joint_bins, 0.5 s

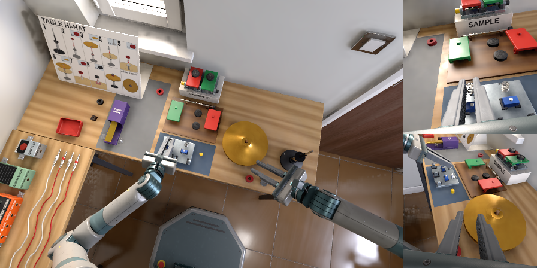R joints 62 60 -97 129 40 -24 -157, 491 -106 154, 34 72 -60, 90 -43 0, 26. L joints -7 33 -27 125 -12 -59 -133, 534 260 46, 82 0 -57, 0 -100 0, 14. Torso joints 794. Base. Camera 313 74 1051, 27 6 -96, 25 -97 1

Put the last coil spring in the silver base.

128 128 128 128 128 128 128 52 127 128 128 125 126 132 130 1 128 128 128 128
